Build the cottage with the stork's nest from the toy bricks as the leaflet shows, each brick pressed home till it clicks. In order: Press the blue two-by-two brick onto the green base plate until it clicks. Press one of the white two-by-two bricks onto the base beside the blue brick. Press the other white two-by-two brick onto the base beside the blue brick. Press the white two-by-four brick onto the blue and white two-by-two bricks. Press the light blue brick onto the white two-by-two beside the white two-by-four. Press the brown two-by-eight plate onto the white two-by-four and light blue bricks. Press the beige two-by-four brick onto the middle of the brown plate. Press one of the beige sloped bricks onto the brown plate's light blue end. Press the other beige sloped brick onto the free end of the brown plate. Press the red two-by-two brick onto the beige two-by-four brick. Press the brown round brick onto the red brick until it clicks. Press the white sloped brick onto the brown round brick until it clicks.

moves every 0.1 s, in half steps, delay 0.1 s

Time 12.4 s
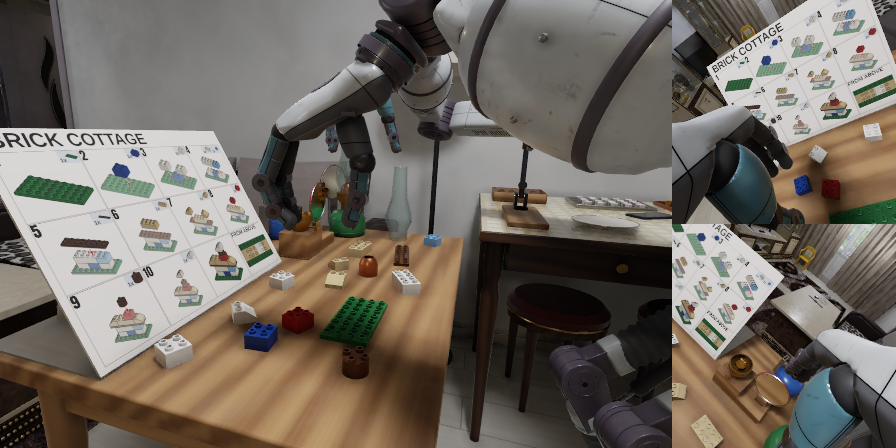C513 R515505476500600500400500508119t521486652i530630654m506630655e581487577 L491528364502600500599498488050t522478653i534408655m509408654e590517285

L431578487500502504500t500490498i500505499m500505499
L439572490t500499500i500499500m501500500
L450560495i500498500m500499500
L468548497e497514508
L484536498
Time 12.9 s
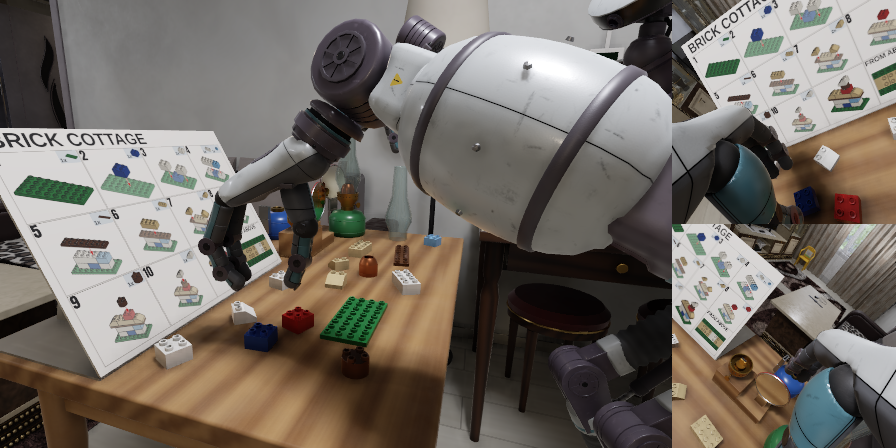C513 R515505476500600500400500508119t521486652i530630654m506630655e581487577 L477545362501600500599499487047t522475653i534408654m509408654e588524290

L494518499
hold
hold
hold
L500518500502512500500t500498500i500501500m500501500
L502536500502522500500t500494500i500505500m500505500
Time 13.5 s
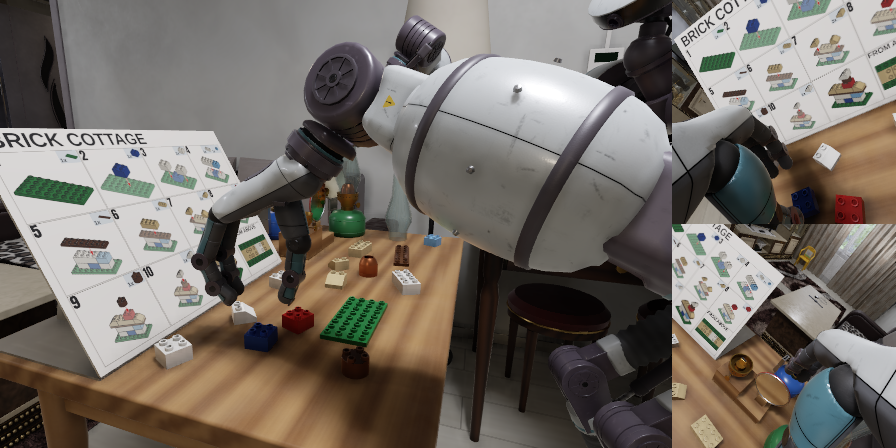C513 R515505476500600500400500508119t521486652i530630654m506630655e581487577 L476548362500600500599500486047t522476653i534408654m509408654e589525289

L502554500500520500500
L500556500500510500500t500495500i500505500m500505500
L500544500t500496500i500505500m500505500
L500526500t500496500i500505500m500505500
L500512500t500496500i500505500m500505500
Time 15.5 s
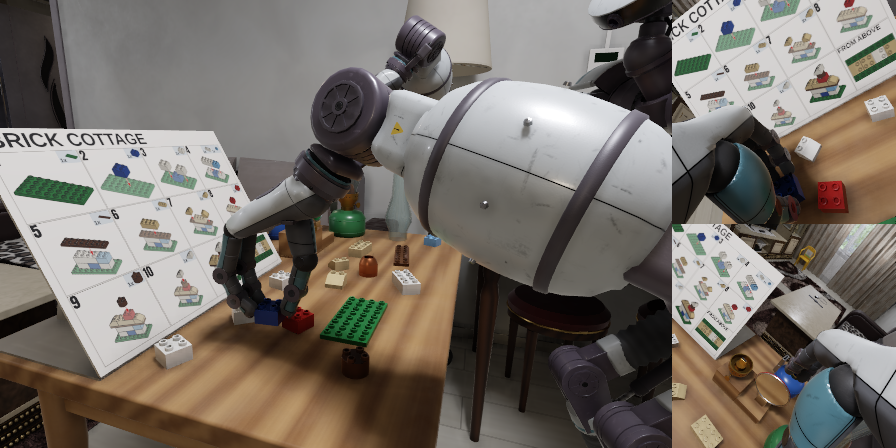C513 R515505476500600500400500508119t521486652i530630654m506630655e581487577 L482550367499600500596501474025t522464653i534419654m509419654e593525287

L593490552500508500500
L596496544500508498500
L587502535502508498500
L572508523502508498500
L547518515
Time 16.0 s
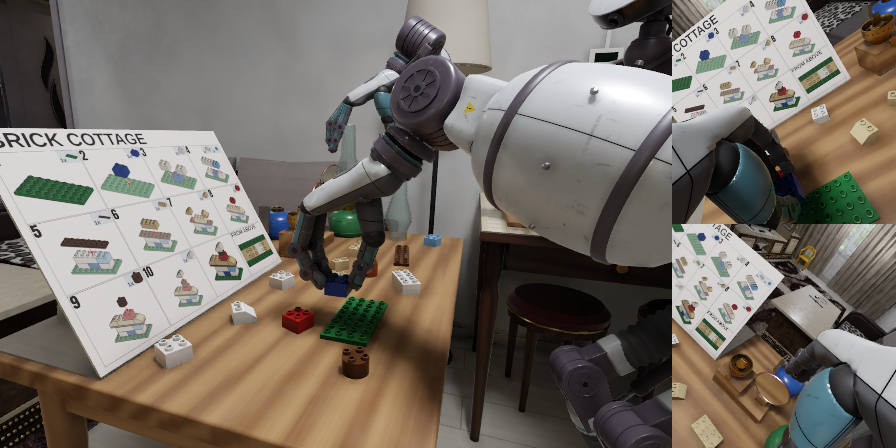C513 R515505476500600499400500508119t521486652i530630654m506630655e581487577 L505548378499600501594502467025t522464653i534419654m509419654e601522281

L523524508
L506520505
hold
hold
hold
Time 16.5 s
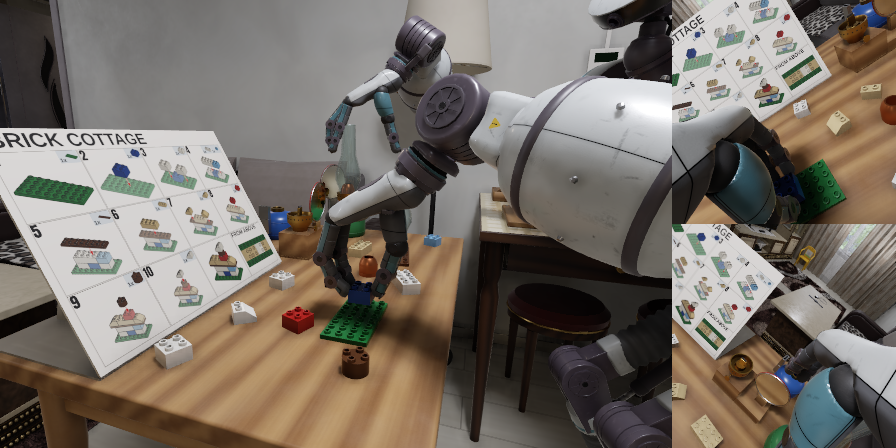C513 R515505476500600500400500508119t521486652i530630654m506630655e581487577 L509552380500600501594501466025t522464653i534419654m509419654e602523281

L494514497500500502500
L488526495
L490528495
L496520498
L500514500
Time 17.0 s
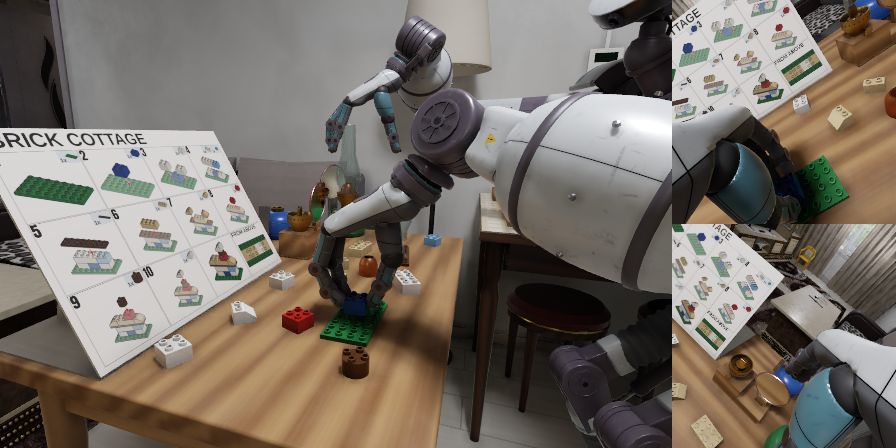C513 R515505476500600500400500508119t521486652i530630654m506630655e581487577 L508557379499600501594501465025t522464653i534419654m509419654e603524281

L500514500
L500516500
L500520500
L500522500500500500500
hold
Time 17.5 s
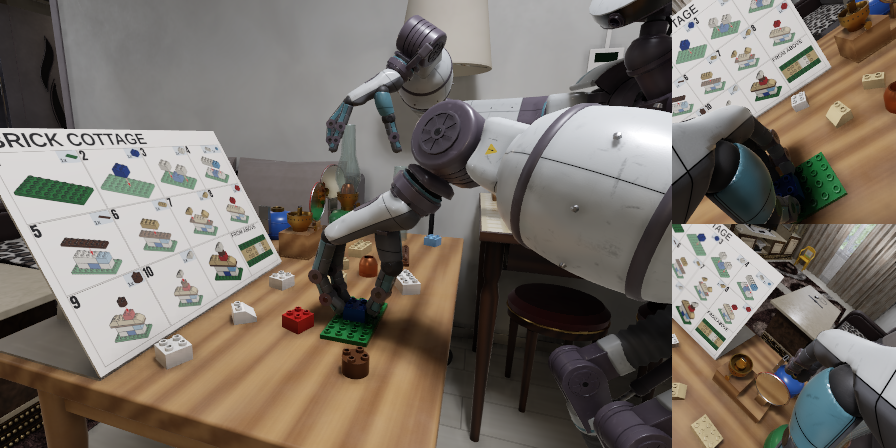C513 R515505476500600500400500508119t521486652i530630654m506630655e581487577 L508559379498600501594502466025t522464653i534419654m508419654e604525281

hold
L500506500t502474491i498513496m500512495e500494496
L500500500t501491498i499504499m500504499
L500498500t500501500i500499500m499500500
Lm500499500
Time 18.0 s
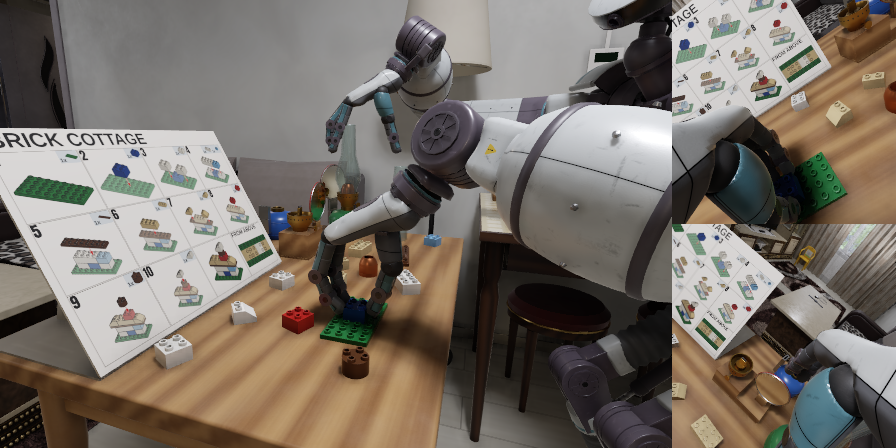C513 R515505476500600500400500508119t521486652i530630654m506630655e581487577 L508559379498600501594502466027t522466653i533418655m509418654e604524280

L502494500i500499500m500499500
L500490500t500500499
L498474500t500502500i500497500m500498500
L496462498500504502500t500507500i500493500m500493500
L484454494500518502500t500510500i500491500m500490500
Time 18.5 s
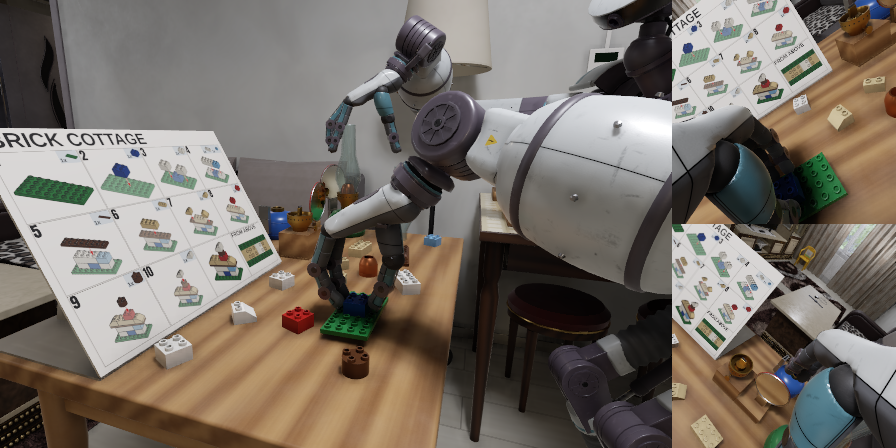C513 R515505476500600500400500508119t521486652i530630654m506630655e581487577 L507554379498600501593503465034t522469653i533414655m509414654e603523280

L473454489500534500500t500507500i500494500m500494500
L455458483498550500500i500498500
L444464480498560500500
L436468477500564500500
L434470475500566500500
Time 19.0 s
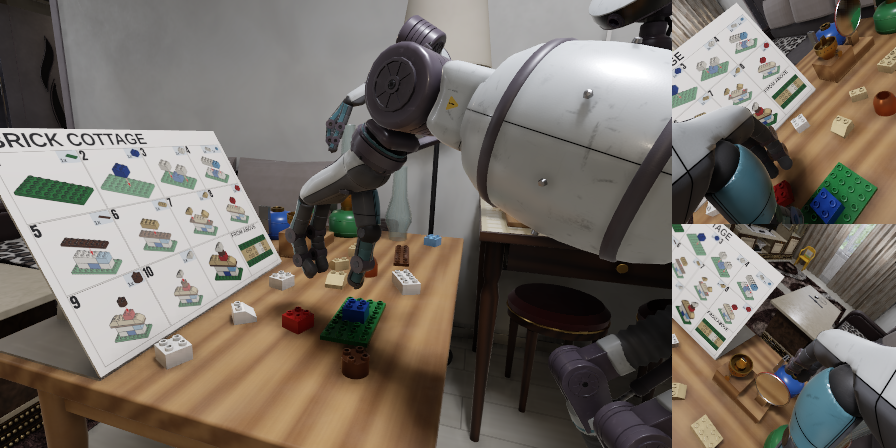C513 R515505476500600500400500508119t521486652i530630654m506630655e581487577 L496544375498600501570502428047t522476653i533408655m509408655e596521283

L432476473498566500500
L432480473498564500500
L433488471498564500500
L431492469498564500500
L431498469496566502500
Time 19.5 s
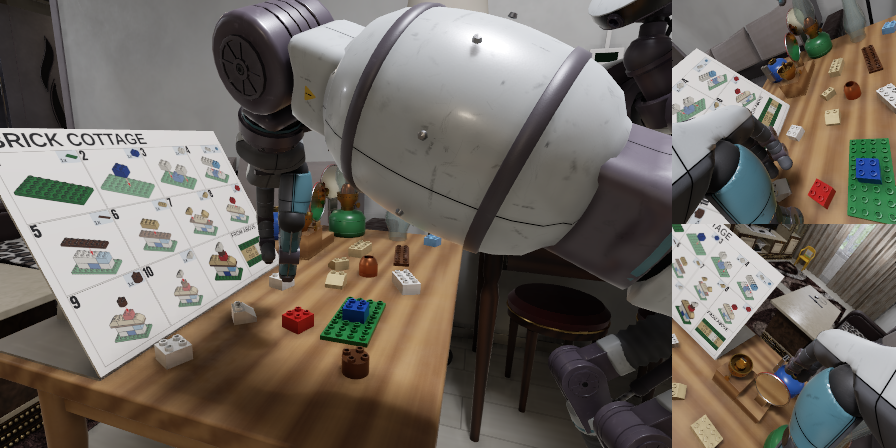C513 R515505476500600500400500508119t521486652i530630654m506630655e581487577 L479540367499600502519502402047t522476653i533408655m509408655e576522298

L431502469496564502500
L433508467496564502500e411456585
L433512465496564500500
L437516467494562499500e418432598
L443520470494558501500e424420597
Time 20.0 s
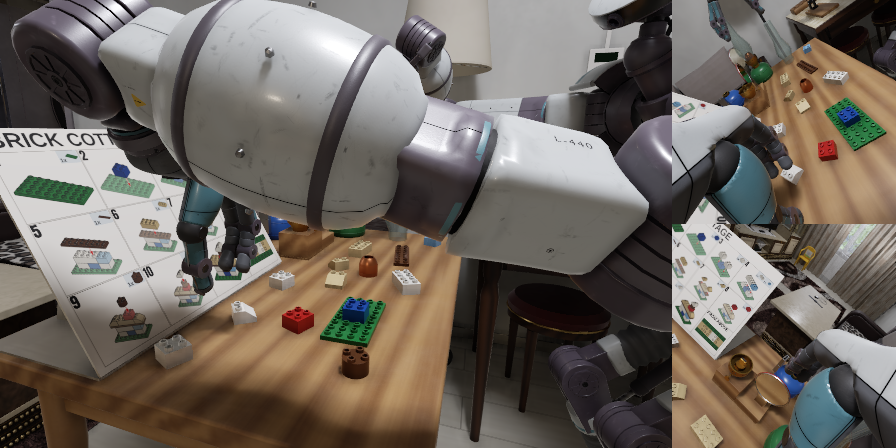C513 R515505476500600500400500508119t521486652i530630654m506630655e581487577 L462542359500600503463503407047t522476653i533408655m509408655e553511321

L454520475494548501500e441428590
L468520481494536501500e454438578
L477524488494530499500e462438575
L481524488494524501500e469446565
L487524491496516502500e476468554
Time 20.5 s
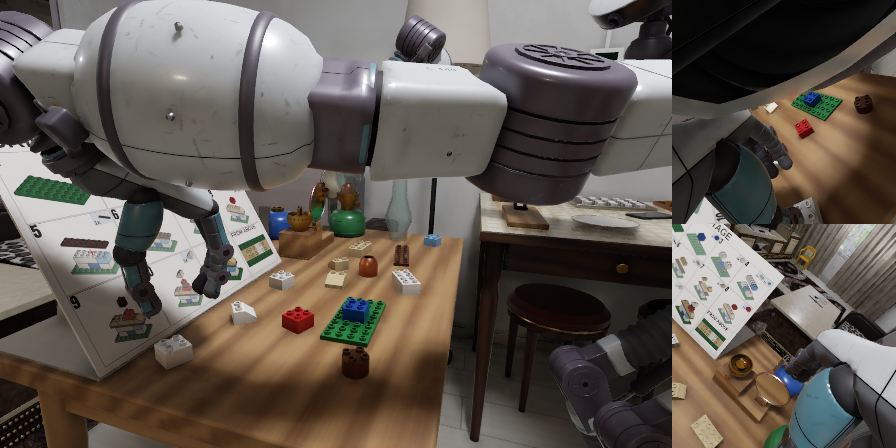C513 R515505476500600500400500508119t521486652i530630654m506630655e581487577 L454547354501600502434502424047t522476653i533408655m509408655e541494342

L493520493496508502500
L496512496
hold
hold
hold
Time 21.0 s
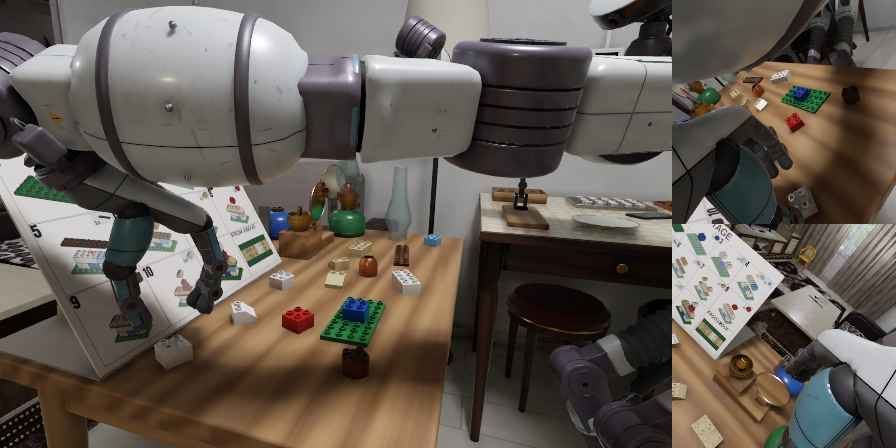C513 R515505476500600500400500508119t521486652i530630654m506630655e581487577 L453550353500600500432500427047t522476653i533408655m509408655e539493346

L498514498500502500500t500496500i500504500m500504500
L496532498500504500500t500495500i500502500m500502500
L496546498t501484498i500507499m500507498
L496548500500502500500t500499500i500501500m500501500
L498538498t500494499i500505499m500504499
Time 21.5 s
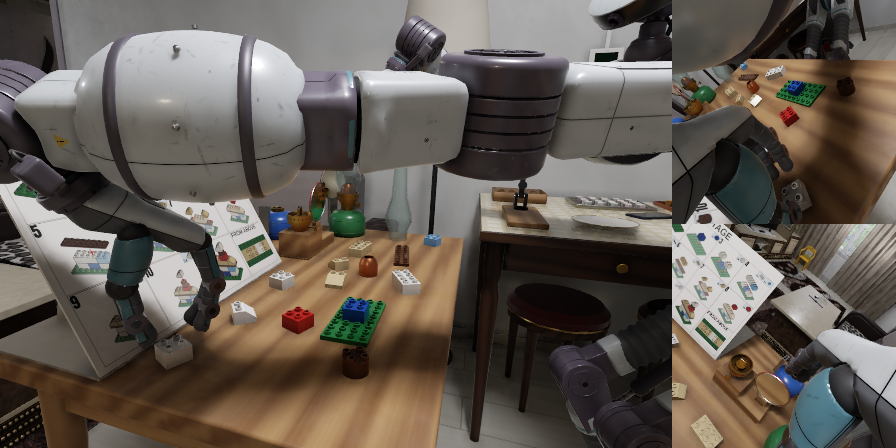C513 R515505476500600500400500508119t521486652i530630654m506630655e581487577 L452558353500600500430500428031t522466652i533414654m509414653e537495354

L500524502t499506501i500499500m500498501
hold
hold
hold
hold
Lt500498500m500501500
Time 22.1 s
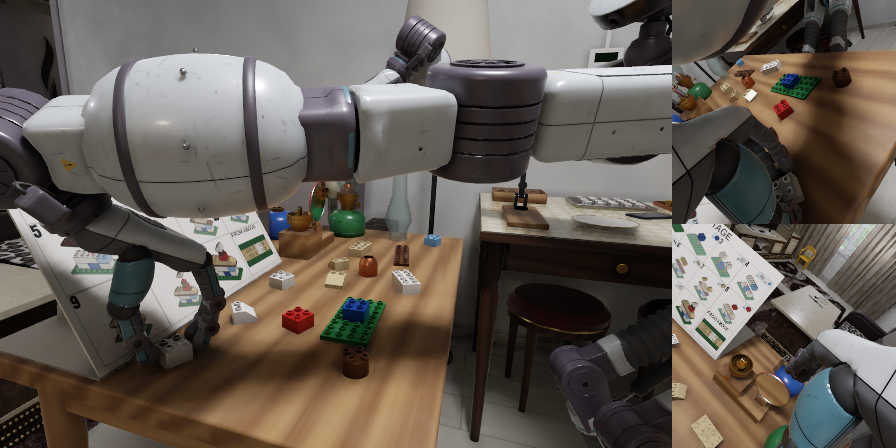C513 R515505476500600500400500508119t521486652i530630654m506630655e581487577 L452561353500600500430500428038t521471653i533413654m509412654e537495357

Lt500495500i500503500m500505500
hold
Lt500496500i500503500m500505500
Lt500497500i500503500m500505500
Lt500501500i500503500m501500500
L500502500i500503501m500499500
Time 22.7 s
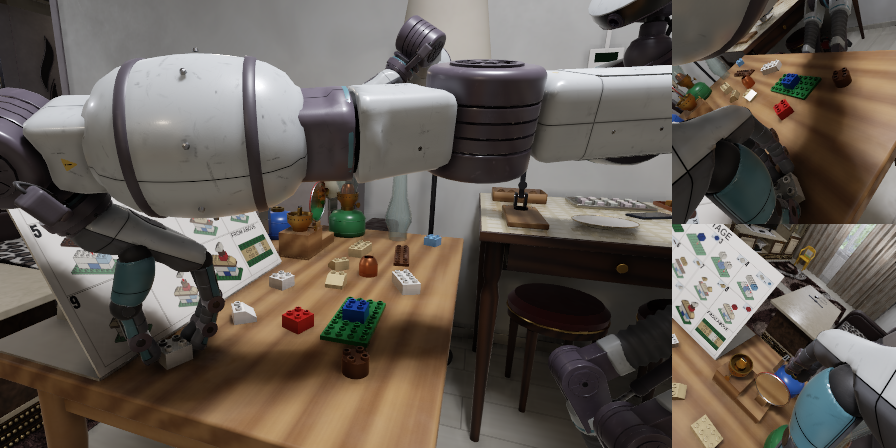C513 R515505476500600500400500508119t521486652i530630654m506630655e581487577 L452561353500600500430500428029t521467653i533417654m509418655e537495357

Lt501493499i500501500m500504499
Lt502478494i499507498m499511496
Lt504467489i498513496m499516494
Lt503466487i498516495m499517493
Lt503466488i498517495m499518493
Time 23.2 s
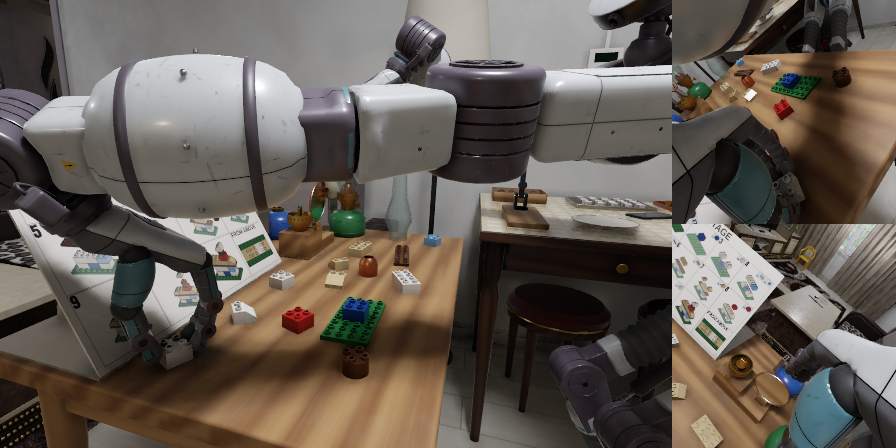C513 R515505476500600500400500508119t521486652i530630654m506630655e581487577 L452561353500600500430500428026t522464653i533418654m509418654e537495357

hold
hold
hold
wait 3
L500482500e510498465
L506462501500502500500e515496431
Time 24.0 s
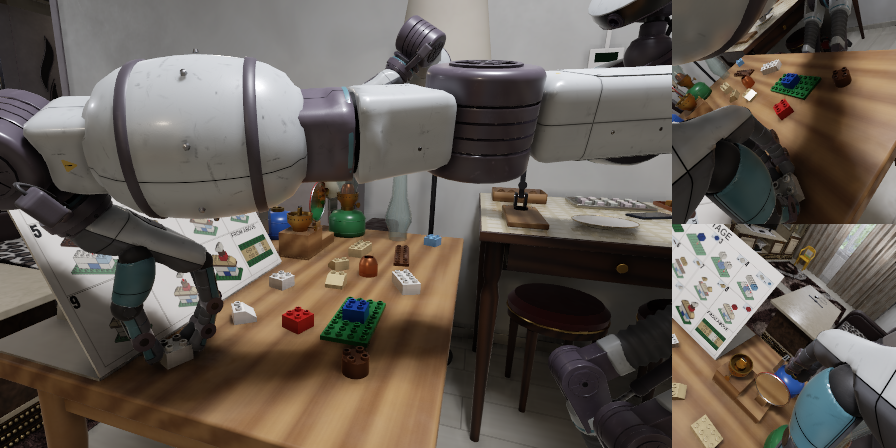C513 R515505476500600500400500508119t521486652i530630654m506630655e581487577 L452561353500600500430500428025t522464653i533418654m509419654e537495355

L520452502500512500500e530496407
L535452508500522500500e532490405
L551458513500532500500e534480407
L568464521502544500500e538466407
L582470524502552498500e537458417
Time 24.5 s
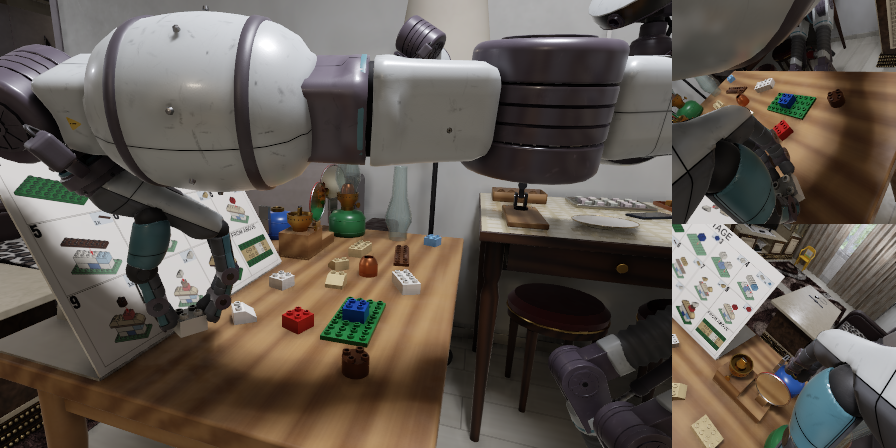C513 R515505476500600500400500508119t521486652i530630654m506630655e581487577 L460550355499600499419499442025t522464653i533418654m509419654e545491331

L594478526500556496500e540456426
L598482528500560496500e537458437
L601490530502562496500e538456444
L601496532502562496500e533462453
L599502534500560496500e526462466
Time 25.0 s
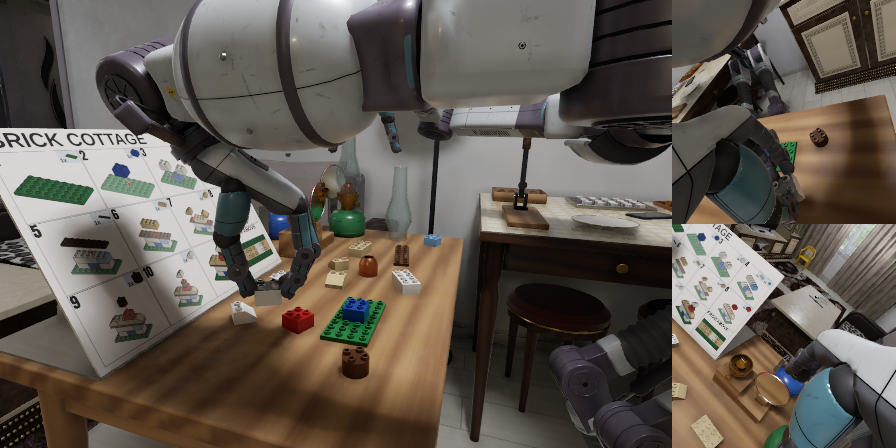C513 R515505476500600499400500508119t521486652i530630654m506630655e581487577 L484545362499600499401499490025t522464653i533418654m509419654e555480315

L591510535500558496500e518456480
L577518530500552498500e513450489
Re500498500 L562528522500542498500t502467488e508452499
L537530514500526496500e501462506
L518526506502514496500e497482508
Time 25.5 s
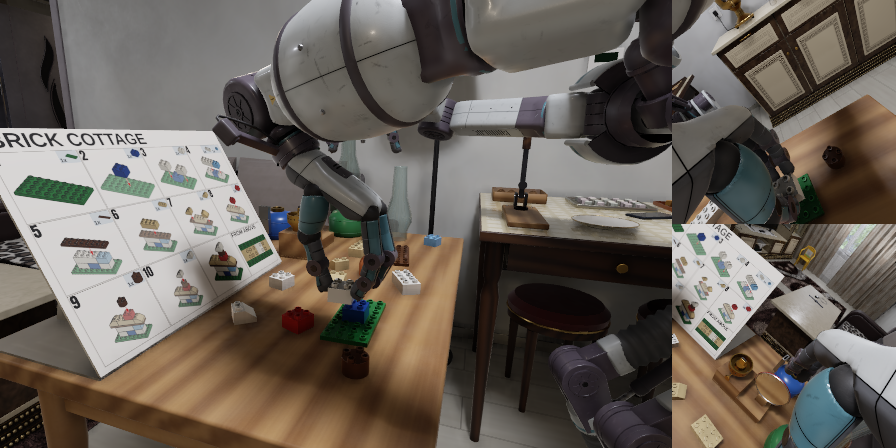C513 R515505476500600500400500508119t521486652i530630654m506630655e581487577 L504549370500600499406500534025t522464653i533418654m509419654e558469312

L504516500e498498504
Le500500500
hold
hold
L494512499500494498500
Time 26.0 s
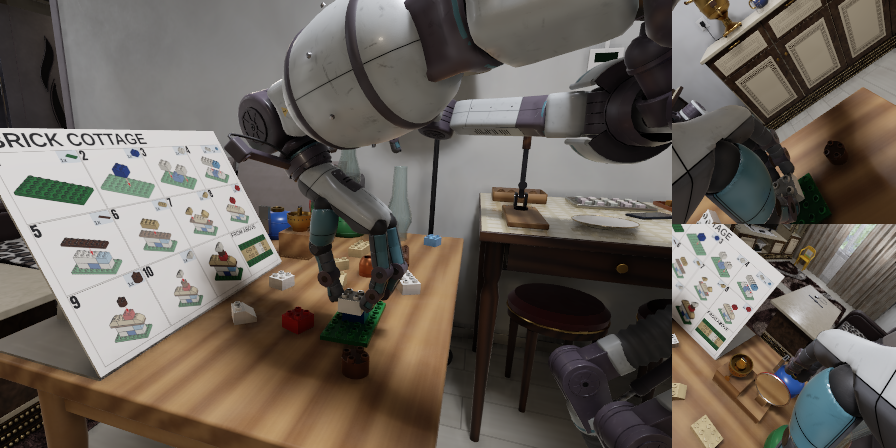C513 R515505476500600500400500508119t521486652i530630654m506630655e582487577 L505552370501600500407501537025t521464653i533418654m509419654e558469312

L490524499500490496500
L492528501500492496500
L498524504
L502518504
L502516502
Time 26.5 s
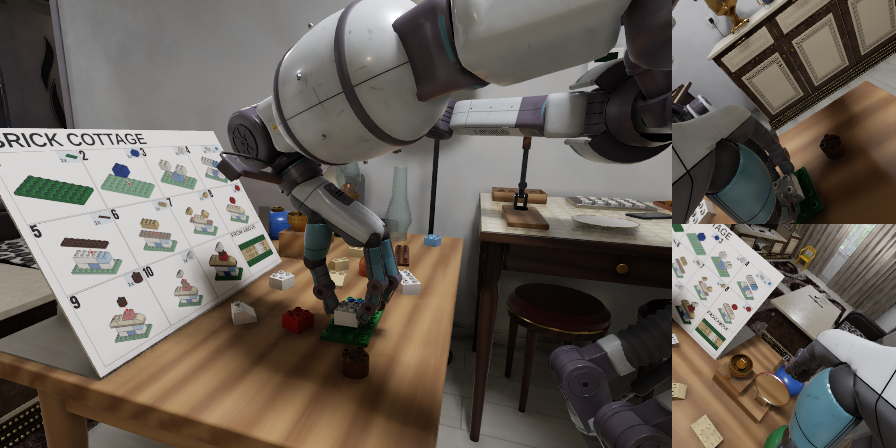C513 R515505476500600500400500508119t521486652i530630654m506630655e582487577 L504557370503600501405503532025t521464653i533418654m509419654e557472313

L500518500
L500520500
L500520500
hold
hold
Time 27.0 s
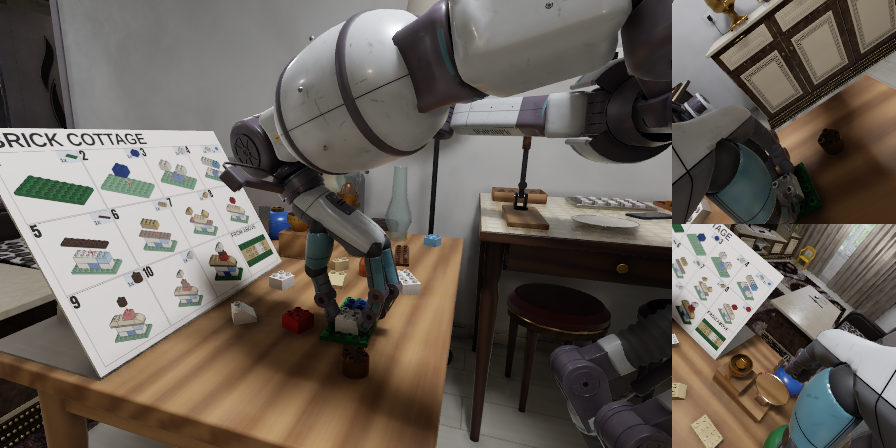C513 R515505476500600500400500508119t521486652i530630654m506630655e582487577 L504559370503600501405502533025t521464653i533418654m509419654e556473314

L500508500t501483495i499509498m500509497
L500500500t500501500i500501500m500501500
L500500500i500499500m500499500e500490502
L500498500e500490502
L500496500t500499500i500499500m500499500
L500490500t500500499i500499500m500499500
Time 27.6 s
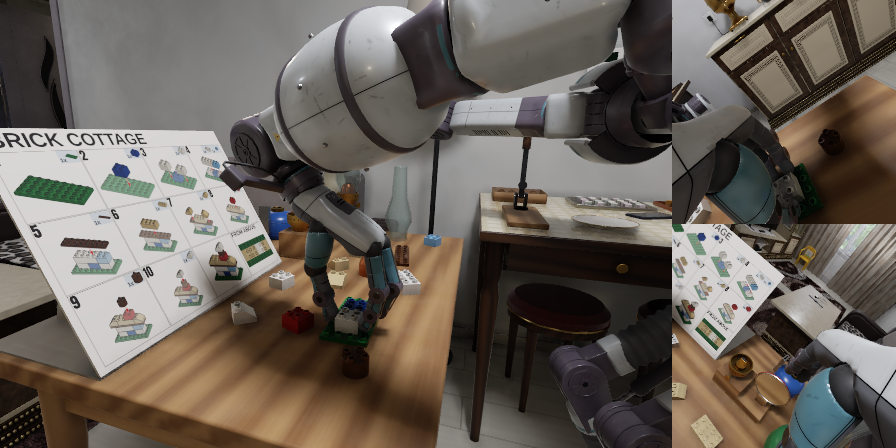C513 R515505476500600500400500508119t521486652i530630654m506630655e581487577 L504559370503600501405503533030t521466653i533416655m509417655e556472314

L500476500t500504500i500495500m500495500
L497460506500498500500t500510500i500490500m500491500
L488450519500482502500t500510501i500492500
L478448534498464502500t500506501i500496500m500496500e490480519
L467454551498450500500t500502500i500501500e481484532
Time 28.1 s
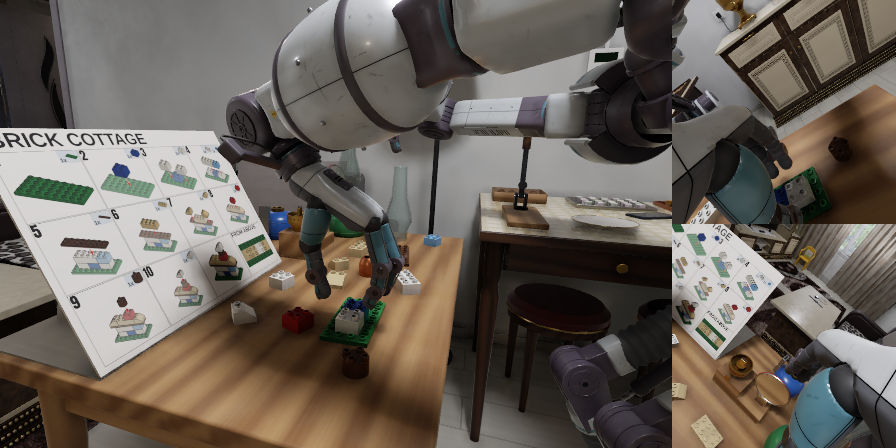C513 R515505476500600500400500508119t521486652i530630654m506630655e582487577 L502549374502600500402502521048t521476653i533407655m509408655e556469315

L457460564500440500500e478490536
L453468572500436500500e478498536
L450472575500434502500e478498536
L450488577500434502500e480502534
L448498577502434502500e483502530
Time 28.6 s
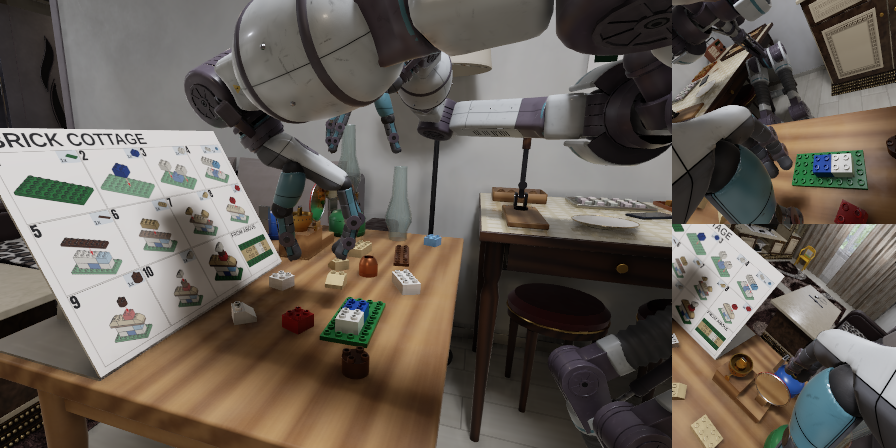C513 R515505476500600500400500508119t521486652i530630654m506630655e581487577 L490541392501600499406501466047t521476653i533409655m509408655e550468325

L448510577502436502500
L450520575502436502500
L457528566502442502500e491516513
L465532551502452502500e497510506
L479534530502468504500
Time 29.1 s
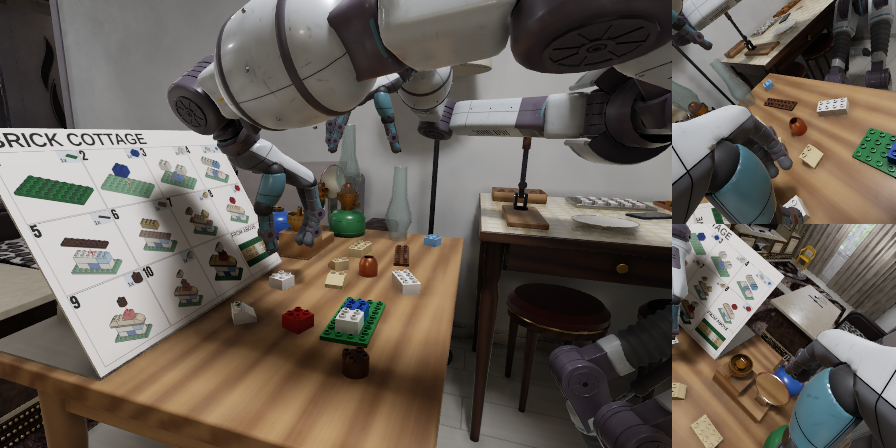C513 R515505476500600500400500508119t521486652i530630654m506630655e581487577 L478546409501600499436500423047t521476653i533409655m509408655e546470331

L490530515502482504500
L498520504
L500508500
hold
hold
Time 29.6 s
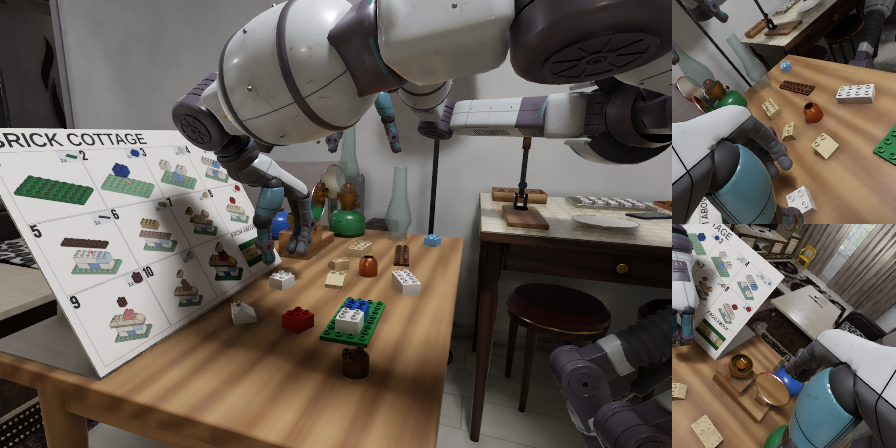C513 R515505476500600500400500508119t521486652i530630654m506630655e581487577 L477550411500600500442499418047t521476653i533409655m509408655e546472330

L498516498t500498500i501502500m500503500
L494532497t500495500i501505500m500506500
L494546497500502498500i500505500e493524509
L496546500t500496500i500505500m500506500e493518511
L498536500t500496500i500505500m500506500
